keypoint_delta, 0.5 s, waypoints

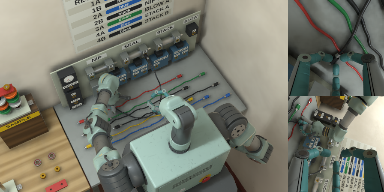R 13 1522 881, -89 0 46, 8 -98 16, 29, tips 0 -23 133, 19 11 132, -19 12 132. L -180 1753 984, -4 100 8, 34 9 -94, 21, tips 0 19 133, 16 -9 133, -16 -9 132. Base. Camera 1761, -1 86 51, 100 1 0

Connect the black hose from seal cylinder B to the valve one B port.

R500500499499504500500495501t500500500i500500500m500500500 L495506506502500496499499505t500501499i502499500m499499500 B500500500
